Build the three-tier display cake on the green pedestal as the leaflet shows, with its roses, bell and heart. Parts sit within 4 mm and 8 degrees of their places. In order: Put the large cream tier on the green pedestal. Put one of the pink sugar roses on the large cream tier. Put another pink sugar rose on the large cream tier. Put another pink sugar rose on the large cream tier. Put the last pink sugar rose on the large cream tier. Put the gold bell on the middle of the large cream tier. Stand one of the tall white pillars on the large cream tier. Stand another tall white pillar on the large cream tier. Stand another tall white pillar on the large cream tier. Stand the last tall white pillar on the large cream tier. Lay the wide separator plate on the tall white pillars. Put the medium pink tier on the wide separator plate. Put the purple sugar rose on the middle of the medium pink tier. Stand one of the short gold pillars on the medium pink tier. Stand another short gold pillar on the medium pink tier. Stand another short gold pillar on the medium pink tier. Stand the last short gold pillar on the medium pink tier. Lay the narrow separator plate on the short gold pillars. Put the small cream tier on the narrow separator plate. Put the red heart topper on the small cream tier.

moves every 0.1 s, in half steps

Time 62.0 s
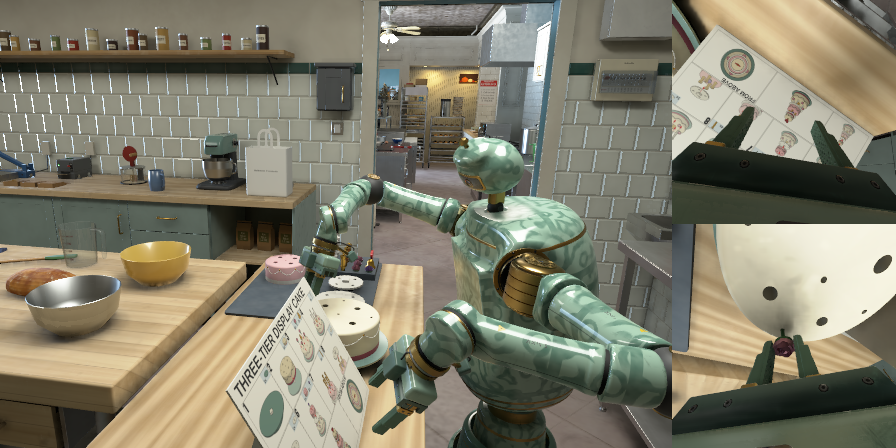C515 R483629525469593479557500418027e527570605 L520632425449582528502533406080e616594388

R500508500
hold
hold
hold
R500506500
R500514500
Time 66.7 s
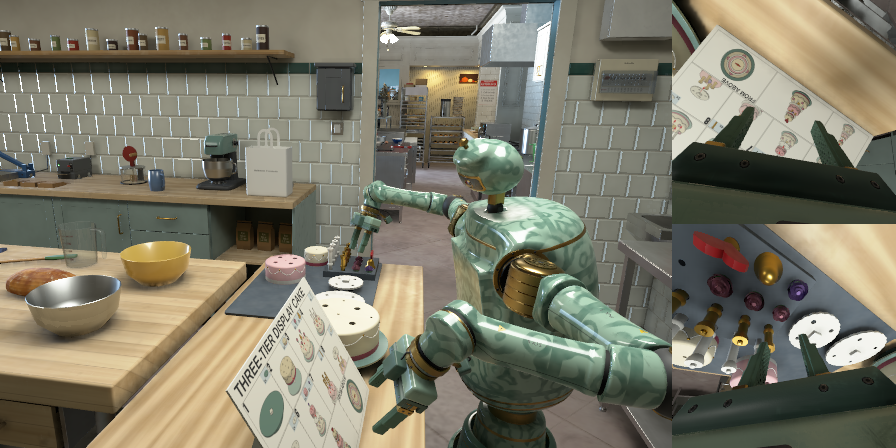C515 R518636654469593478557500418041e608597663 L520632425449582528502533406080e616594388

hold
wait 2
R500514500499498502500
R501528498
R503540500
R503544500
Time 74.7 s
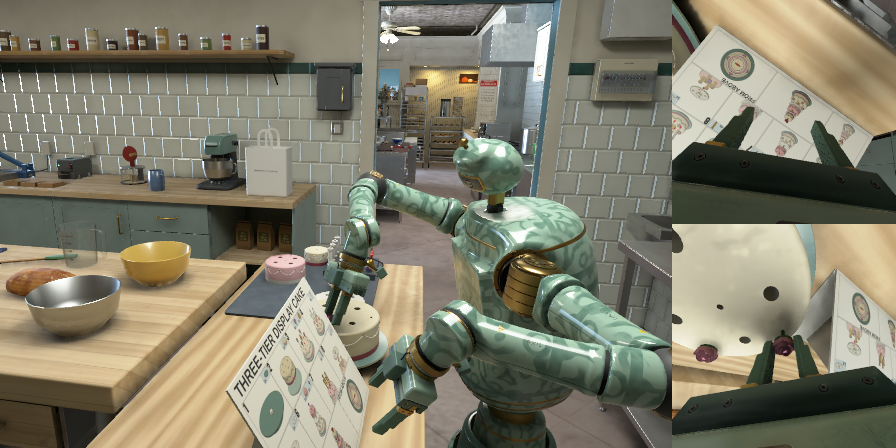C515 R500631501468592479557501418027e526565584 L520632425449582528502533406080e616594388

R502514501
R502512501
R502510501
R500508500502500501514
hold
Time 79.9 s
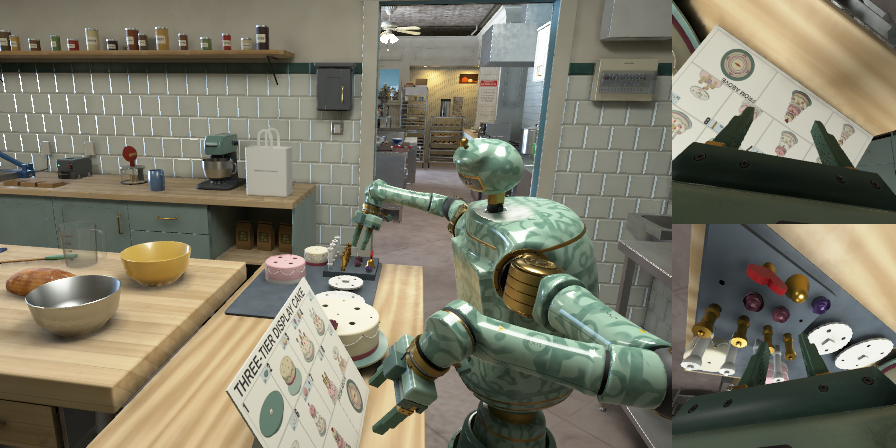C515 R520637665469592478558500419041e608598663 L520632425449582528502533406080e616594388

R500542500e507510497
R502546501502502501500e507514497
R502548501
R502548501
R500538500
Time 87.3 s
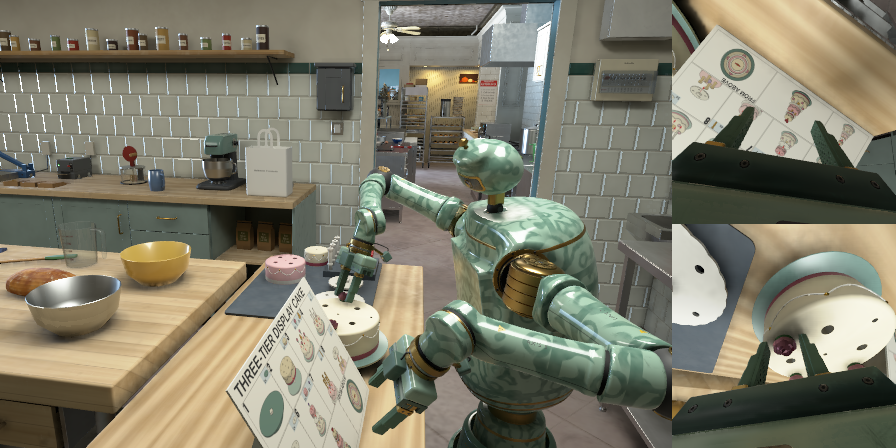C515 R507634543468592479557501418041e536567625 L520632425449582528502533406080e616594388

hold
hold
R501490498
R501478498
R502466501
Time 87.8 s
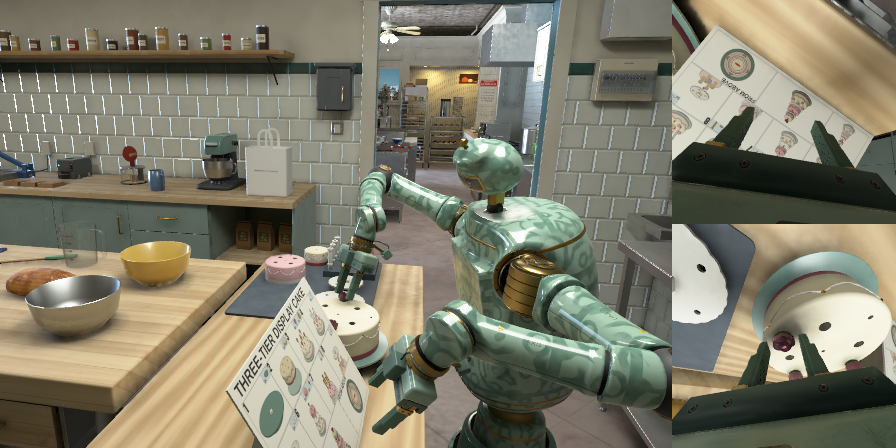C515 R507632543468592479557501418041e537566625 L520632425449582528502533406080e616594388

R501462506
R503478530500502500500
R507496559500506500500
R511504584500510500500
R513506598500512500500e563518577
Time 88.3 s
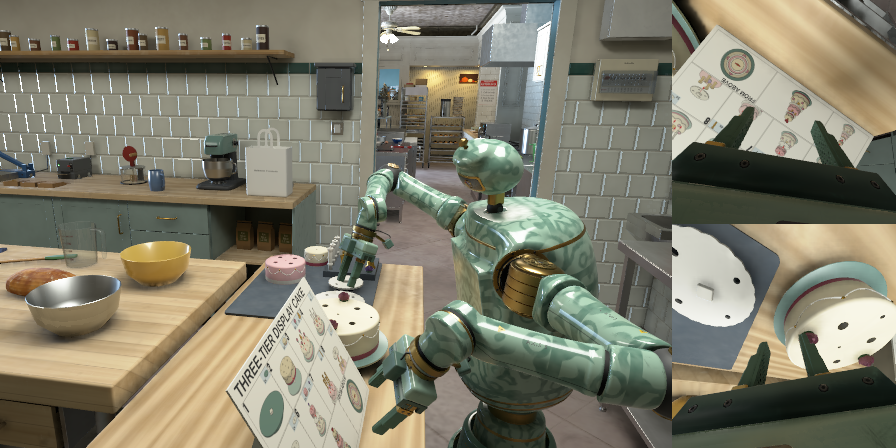C515 R508628557467592480552501415041e545566635 L520632425449582528502533406080e616594388

R514506604500510500500e575526581
R513506605500512500500e582534578
R513508605501512498500
R513506605503512500500
R513506605503512500500
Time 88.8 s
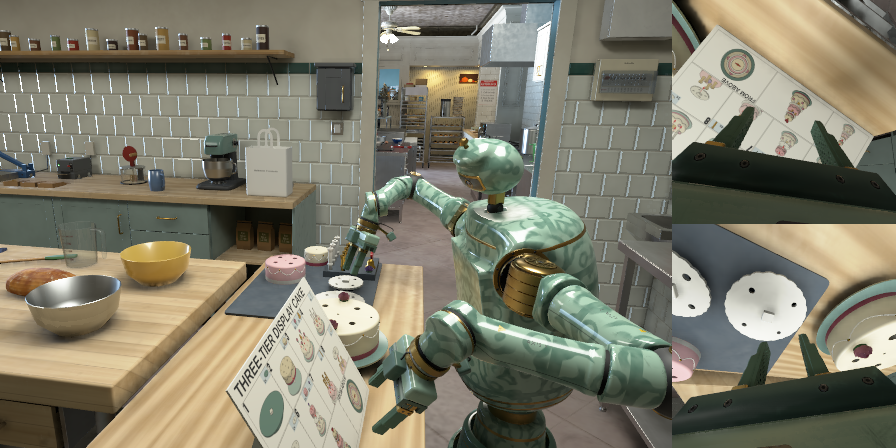C515 R512630585465592484543500410041e567576655 L520632425449582528502533406080e616594388

R513506605501512498500
R512508607500512500500
R512508607502512501500
R512506607503512500500
R512506607501512498500
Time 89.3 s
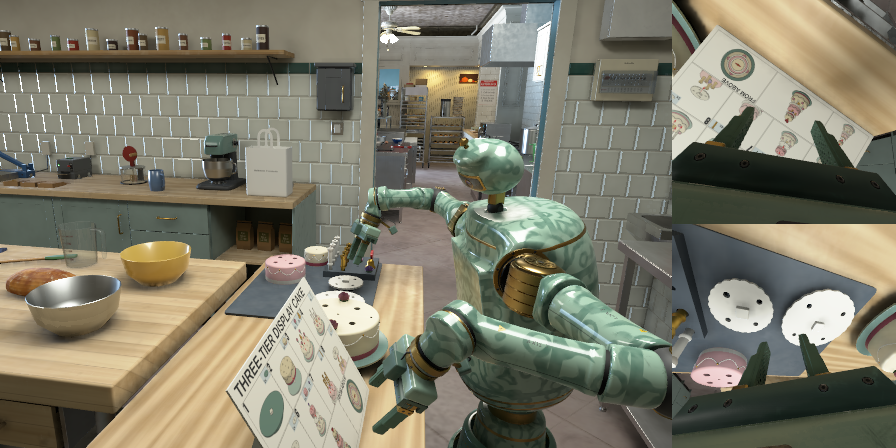C515 R515631614463592487533500406041e592590663 L520632425449582528502533406080e616594388

R512506607501512498500
R512508607503512500500e558540497
R512506607502512501500e548538495
R513506605502512501500e543530494
R512506607503512500500e536528494
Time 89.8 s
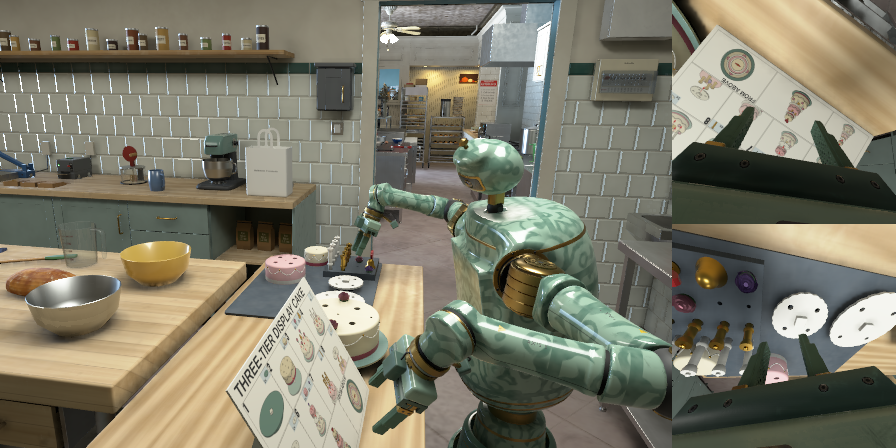C515 R518633643462592491523500403041e608600663 L520632425449582528502533406080e616594388

R512506607503512500500
R512506607503512500500
R513508605501512498500
R510504596502512501500e507508497
R509504580502510501500e501510498
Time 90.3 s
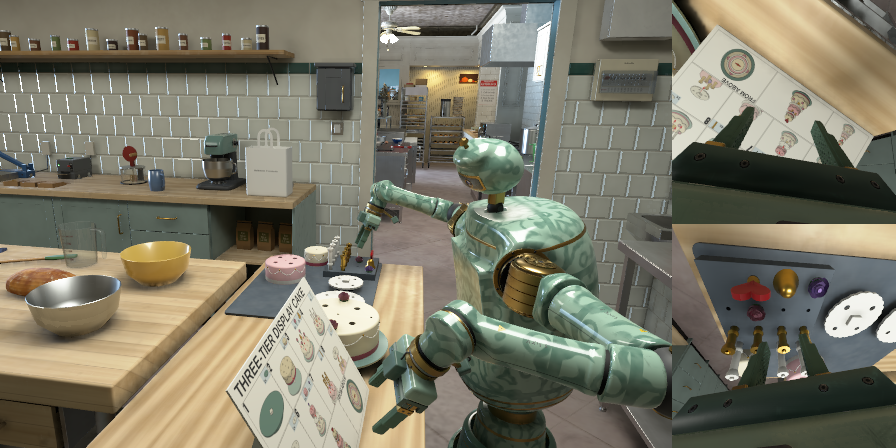C515 R521635669461592495513500401041e612604662 L520632425449582528502533406080e616594388

R507502556
R503500537503504500500
R501500523503504500500
R501500516
R501500508500502500500
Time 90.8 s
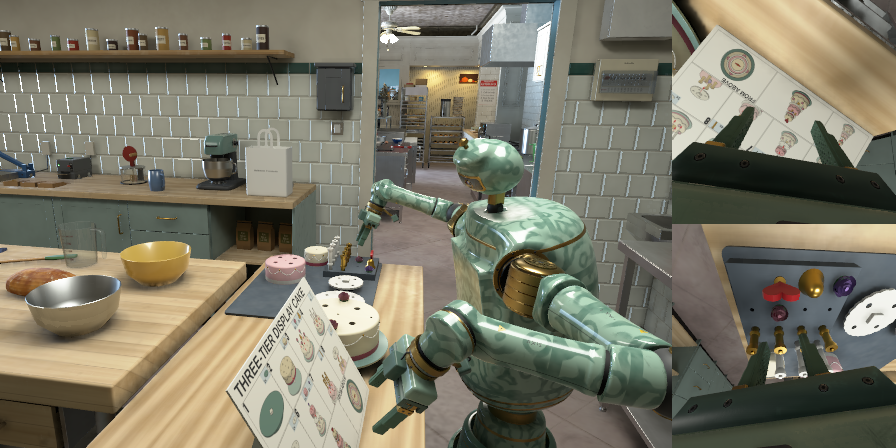C515 R522635677462592497510501400041e612604662 L520632425449582528502533406080e616594388

hold
hold
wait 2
R500514500
R500528500
R502540501
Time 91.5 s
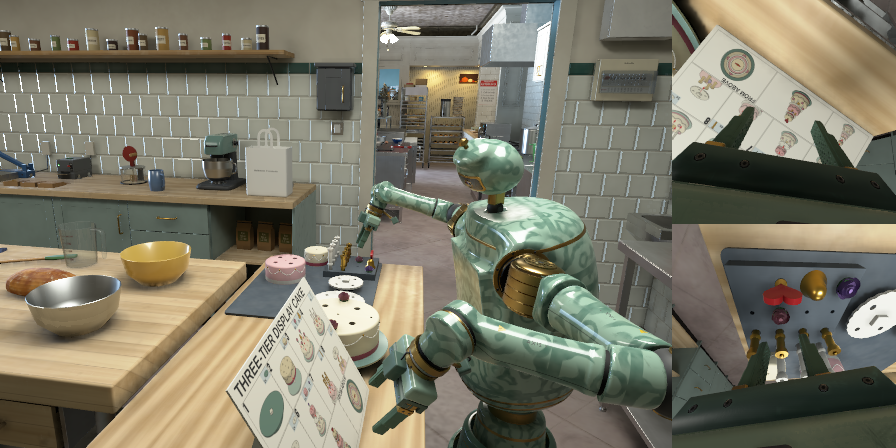C515 R522638677462592497509501400041e612604662 L520632425449582528502533406080e616594388

R502546501
R500548500e508514496
R500546500e506520495
R500536500e505514496
R501526498e504506498
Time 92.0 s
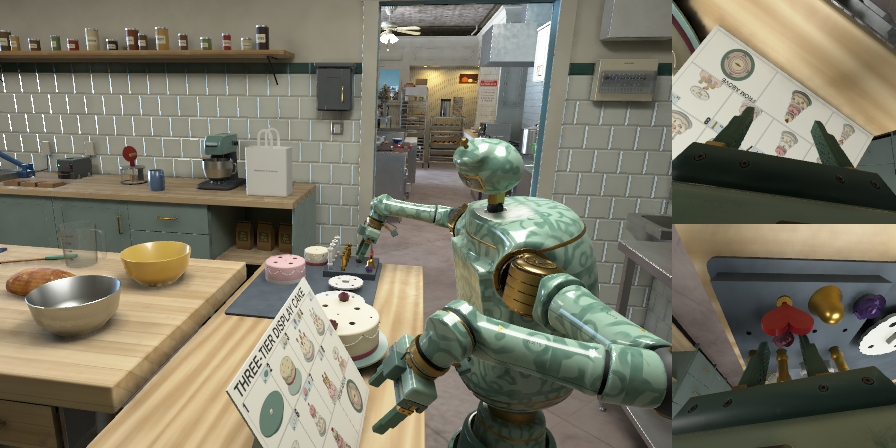C515 R522650678462592497509501400041e614607661 L520632425449582528502533406080e616594388

R501516498e503500500
R500508500
hold
R500500500
R500500500499500502460
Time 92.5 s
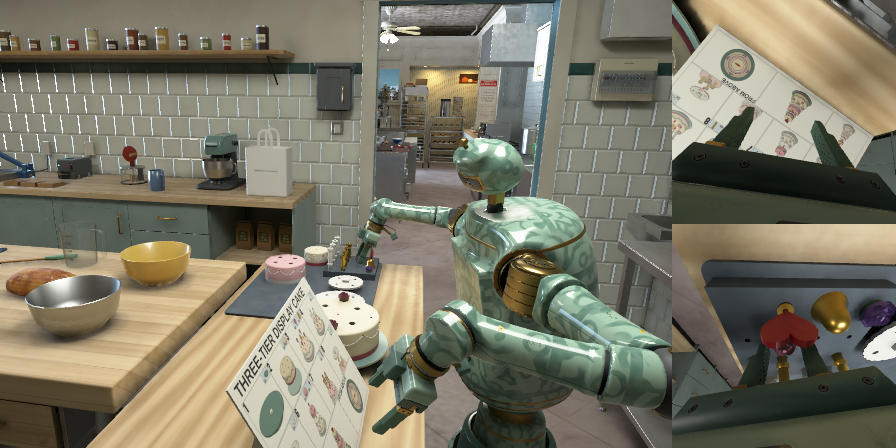C515 R522653678462592497509501400041e614607661 L520632425449582528502533406080e616594388

hold
hold
hold
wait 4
R501500498
hold
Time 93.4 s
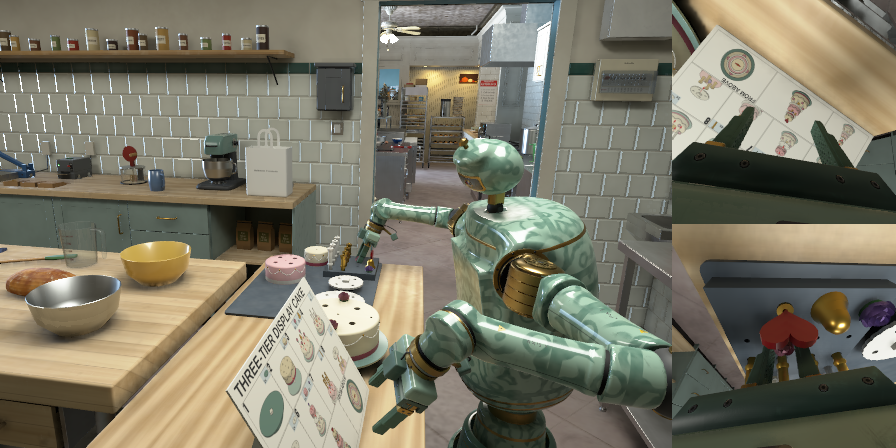C515 R522653678461592497509501400027e614608661 L520632425449582528502533406080e616594388

hold
hold
R500490500
R500480500
R500468500
R501462496
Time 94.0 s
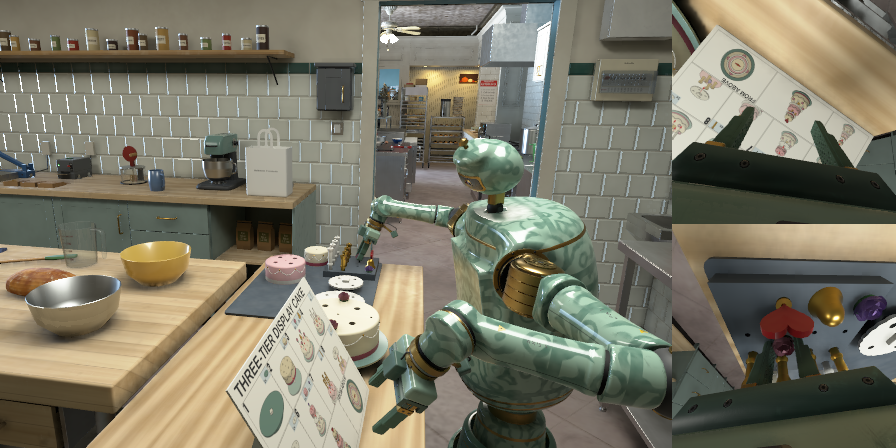C515 R522649678461592497509501400027e614607661 L520632425449582528502533406080e616594388

R500470468501492498500e500500500
R500480438501482498500e501506498
R500484414500476500500
R499484398497472500500
R499482391497470500500e496496502
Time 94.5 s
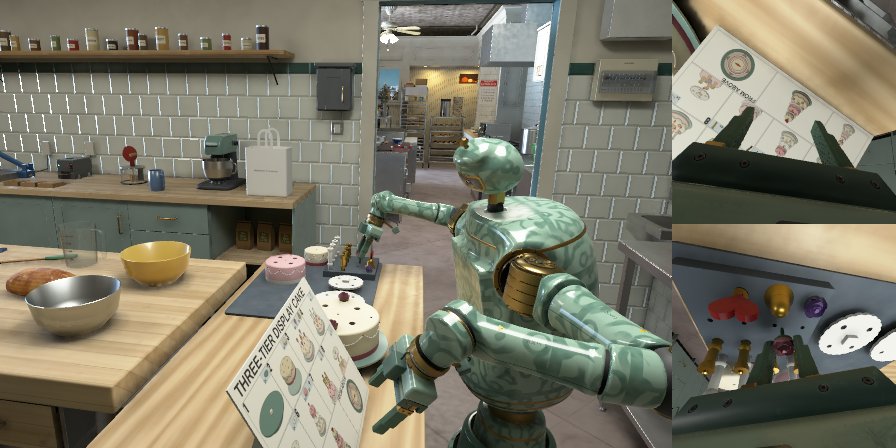C515 R522644660462592491525501403027e615606661 L520632425449582528502533406080e616594388

R500480390498470499500e485494504
R500480390500470500500e481488506
R500480390500468500500e477480508
R502482391497468500500e470476508
R502482391497468500500e458472507
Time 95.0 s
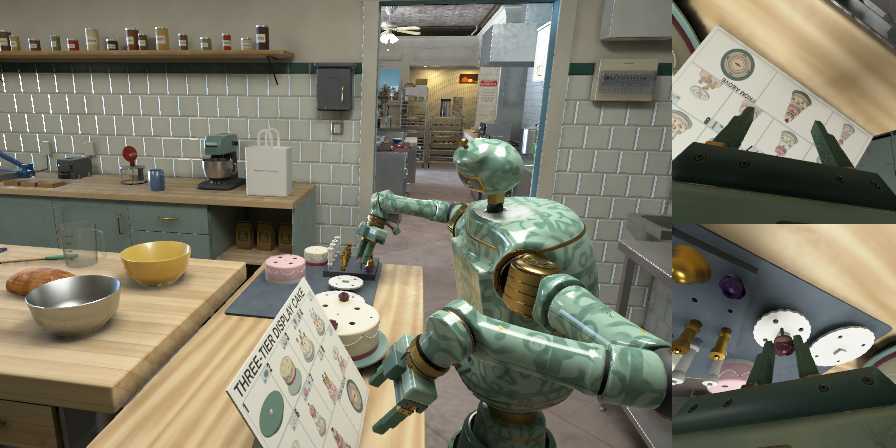C515 R522639630466592481551501414027e609602663 L520632425449582528502533406080e616594388

R500482390498470499500e450466508
R500480390498470499500e439458506
R502480391497468500500
R502480391497468500500
R502480391497470500500
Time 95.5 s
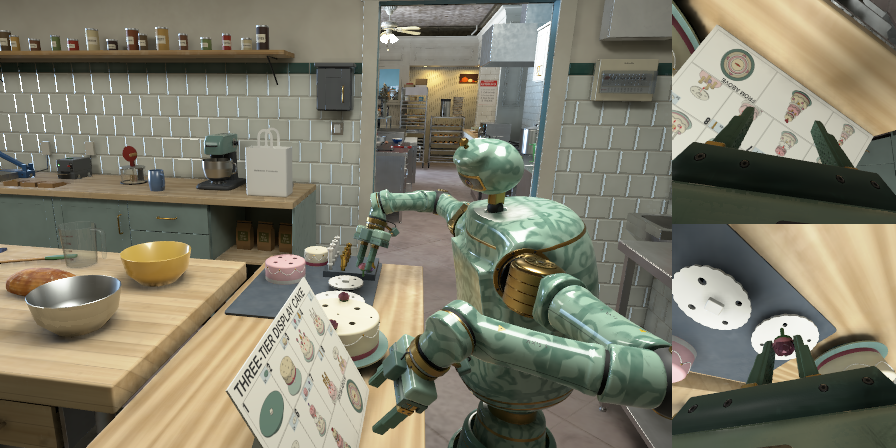C515 R522634601474592472574501432027e592590664 L520632425449582528502533406080e616594388

R502480391499470502500
R502480391499470502500
R502480391498470499500
R500480390498468499500e406436453
R499480391497468500500e410442440
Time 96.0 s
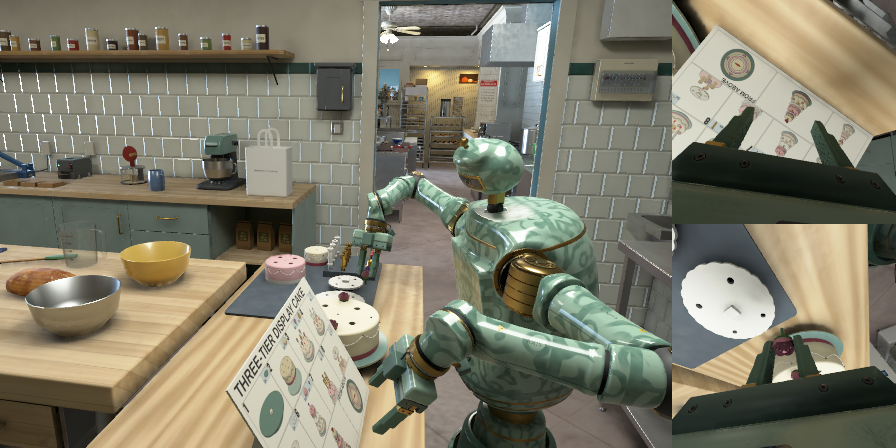C515 R523629571483593467590501456027e567574654 L520632425449582528502533406080e616594388

R501480392497470500500e412452430
R502480391497470500500e417458426
R502478391497470500500
R501480392497470500500
R501480392497470500500
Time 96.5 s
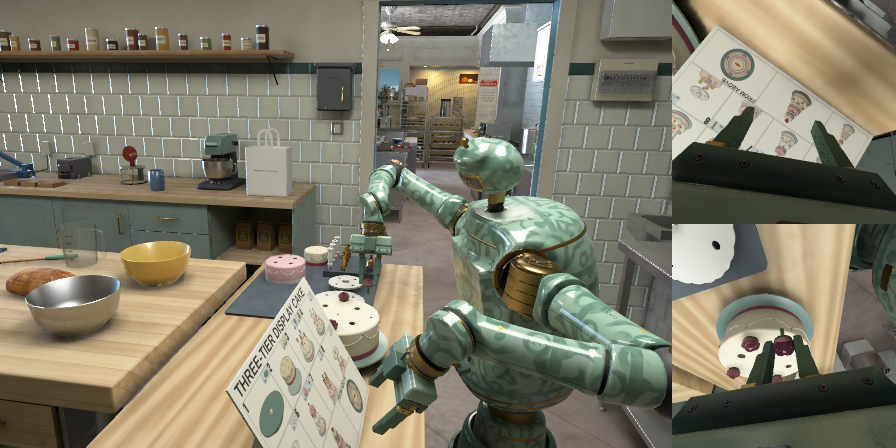C515 R523625542493593463598500482027e545563633 L520632425449582528502533406080e616594388

R501482392497470500500
R501488405499474502500
R501496420499478502500
R499504443497484500500
R500512466497490500500
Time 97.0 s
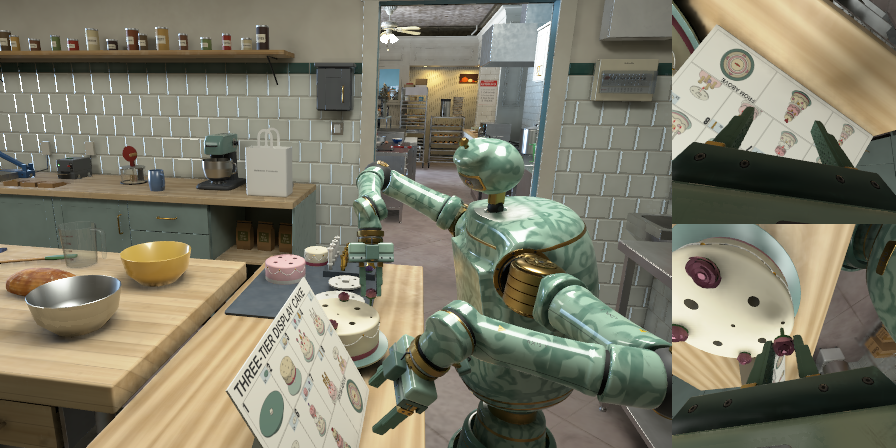C515 R524623519502593462600500505027e532562613 L520632425449582528502533406080e616594388

R499514484
R499508494
R501504498e501496496
hold
hold
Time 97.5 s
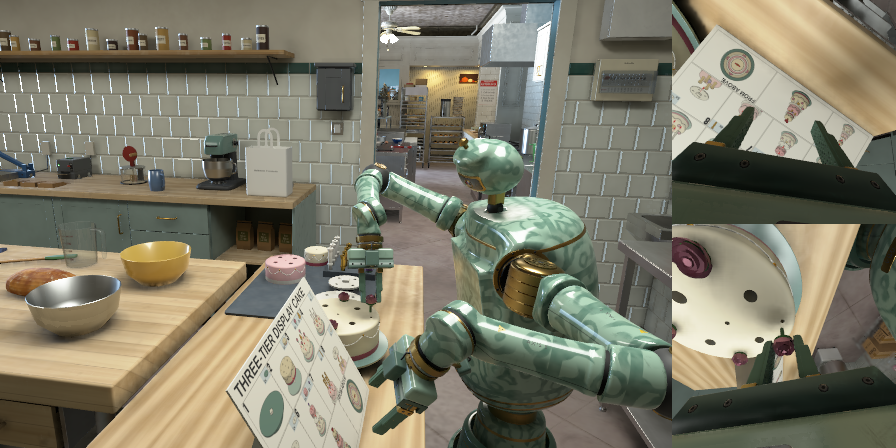C515 R524626517503592462600500507027e531563610 L520632425449582528502533406080e616594388

hold
hold
R502504501
R503508502
R503512502500500503500
R503514502
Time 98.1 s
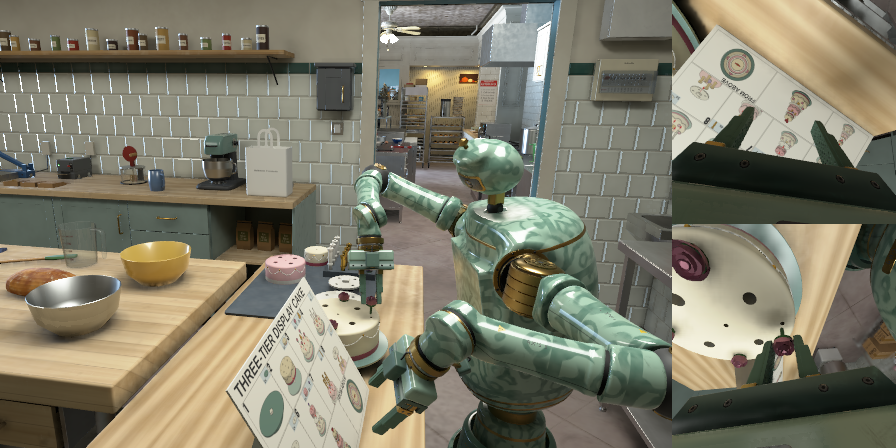C515 R524627517502592462600501507027e531563611 L520632425449582528502533406080e616594388

R503514502
R502512501
R502510501
R502508501
R502506501
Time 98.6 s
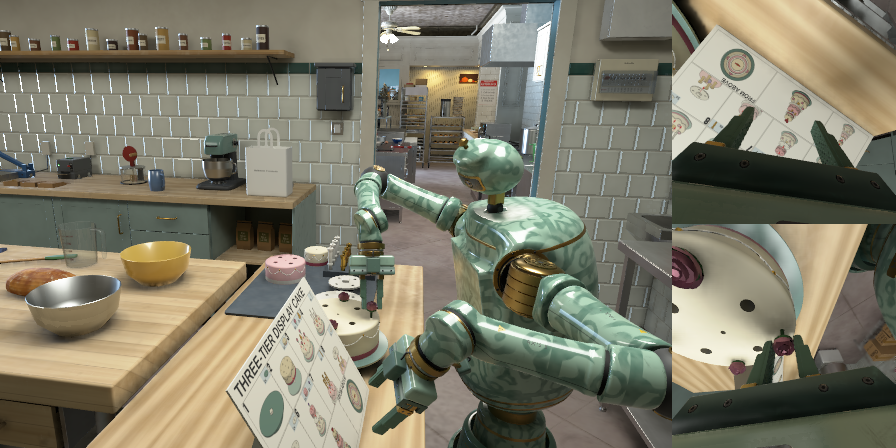C515 R525630518501592462600501507027e530565611 L520632425449582528502533406080e616594388

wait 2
R500498500
hold
R502506501
R502512501
R500514500
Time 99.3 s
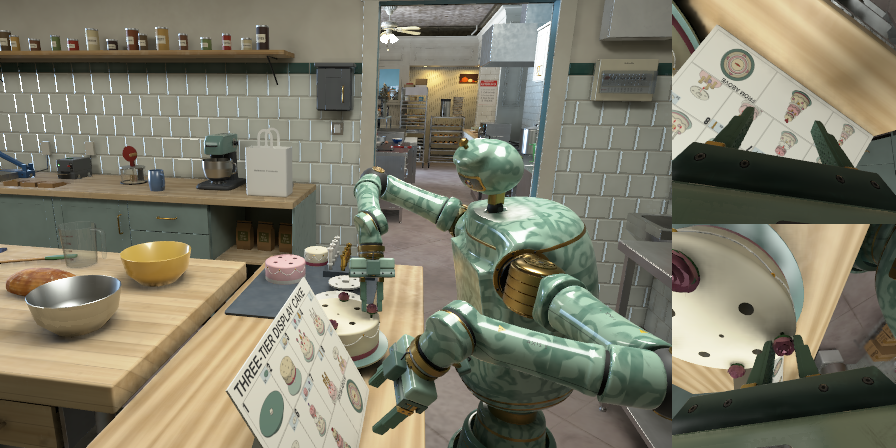C515 R525632518501592462600501507027e530566611 L520632425449582528502533406080e616594388

R500514500
R502512501
R502508501500500500514
hold
hold
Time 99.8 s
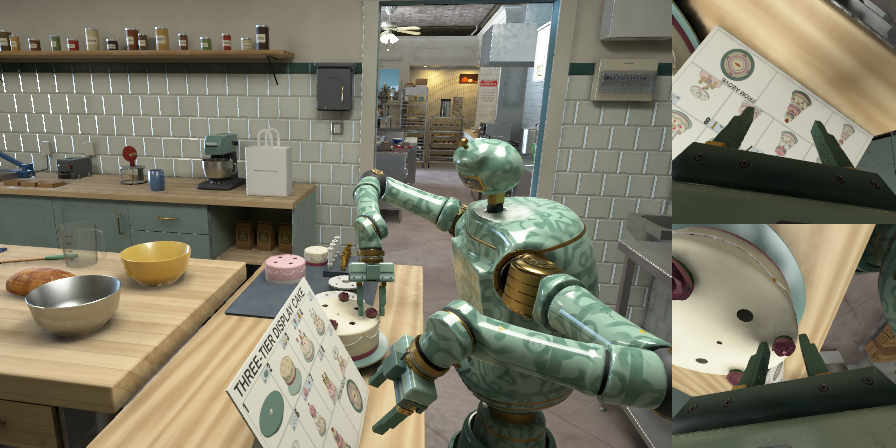C515 R525635518501592462600501507041e529567610 L520632425449582528502533406080e616594388

hold
hold
hold
R500490500
R500480500
R500468500
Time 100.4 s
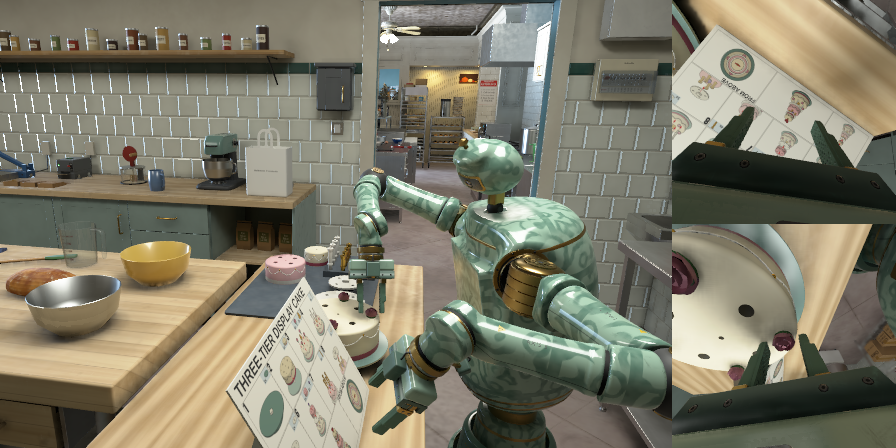C515 R525632518501592462600501507041e530566610 L520632425449582528502533406080e616594388

R502464504
R504478532503500500500
R505496565506500499500
R505506592507498500500e534504573
R507508608509498501500e546506584
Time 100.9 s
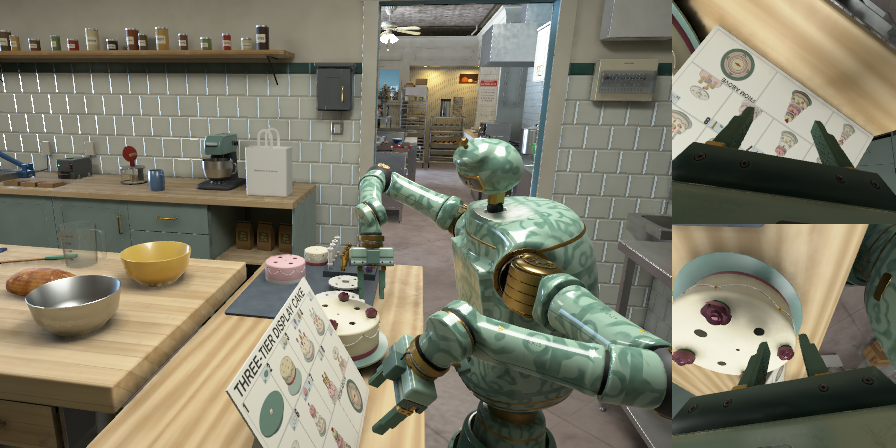C515 R525629533501594465600501507041e535564621 L520632425449582528502533406080e616594388

R510510613510500500500e554512590
R510510613510500500503e560516585
R507508613510500500500e567518582
R507510613510500500500e571522576
R507510613510498500500
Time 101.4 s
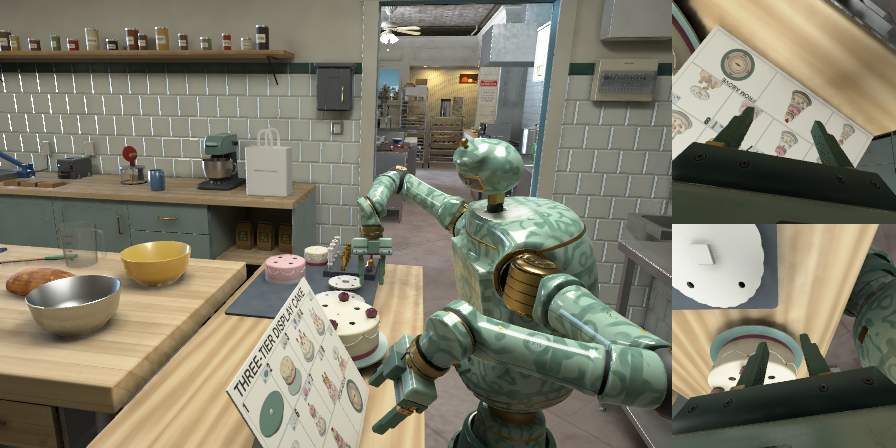C515 R527631564501596473600501507044e553569644 L520632425449582528502533406080e616594388

R509510615510498500500
R507510613510500500500
R507510613513500499500
R507510613513500499500
R507510613510500500500
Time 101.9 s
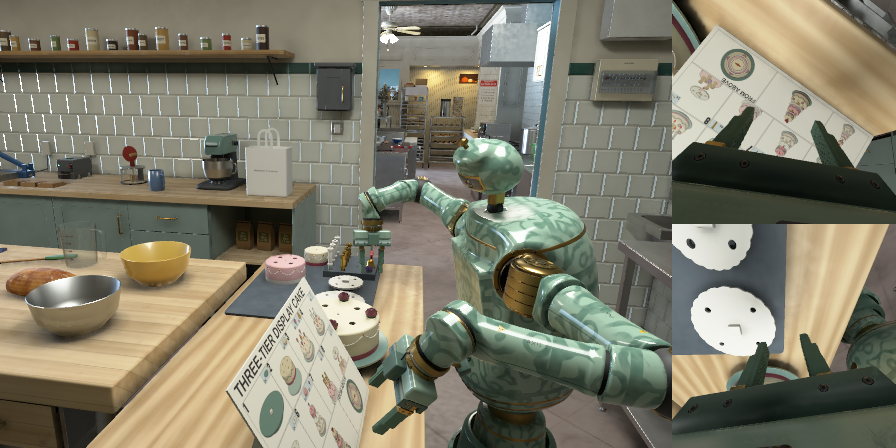C515 R529634594501598481600501508044e575580659 L520632425449582528502533406080e616594388

R506510615510500500500
R507510613512498501503
R506510615513498499500
R506508615513500499500
R506508615512500501500
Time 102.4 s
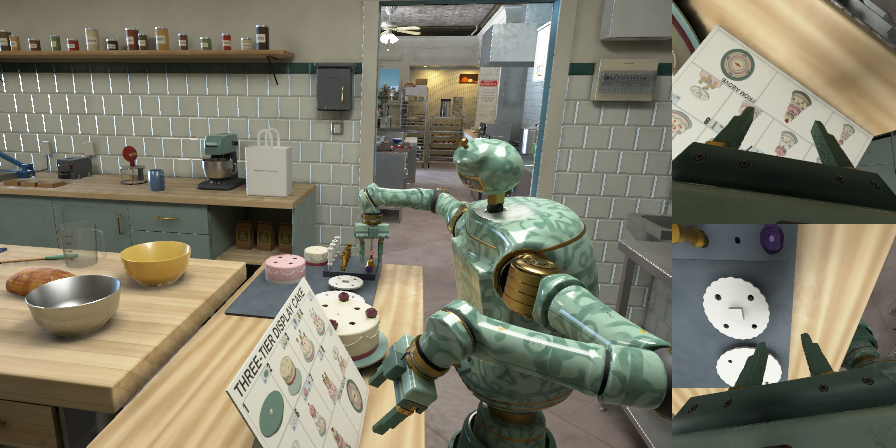C515 R530636625500599489600500509047e593591664 L520632425449582528502533406080e616594388

R508510616512500501500
R508510616510500500500e538528498
R507510613510500500500e527526497
R506508602510500500500e517522497
R505506590510500500500e511514498
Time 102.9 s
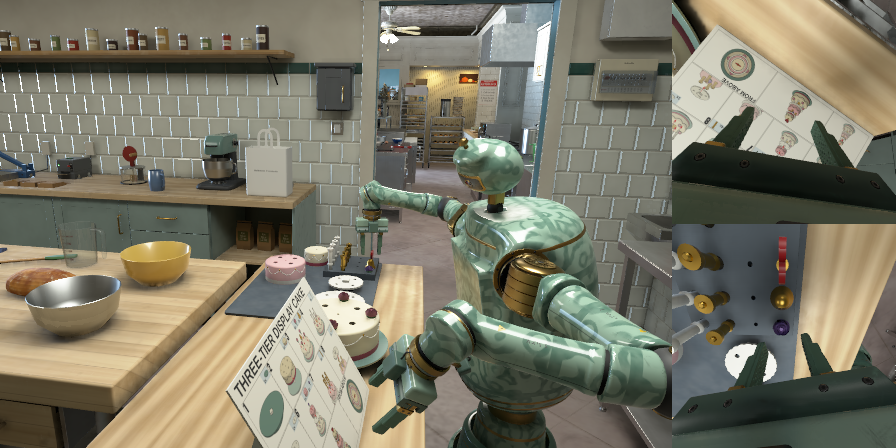C515 R532638654500600497600500509047e603598664 L520632425449582528502533406080e616594388

R504506567509500501500e506506499
R503504547
R502502528504500501500
R501500516
R500500507
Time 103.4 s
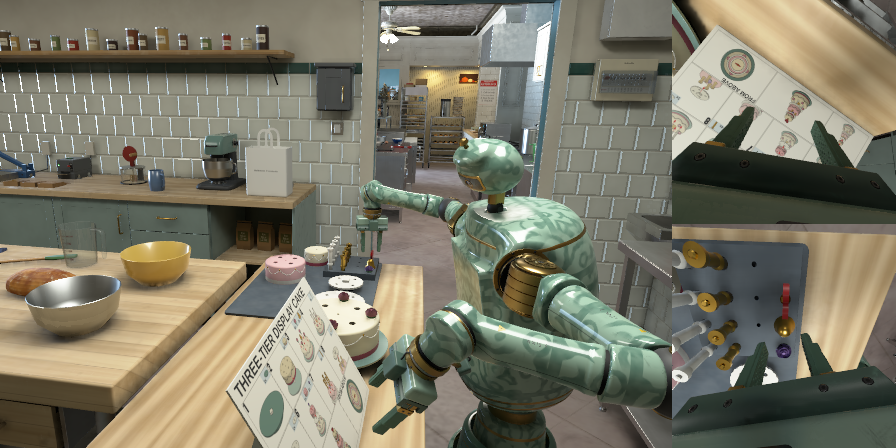C515 R532639664500600500600500509047e604599663 L520632425449582528502533406080e616594388

hold
hold
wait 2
R502514501
R502530501503500500500
R502542501
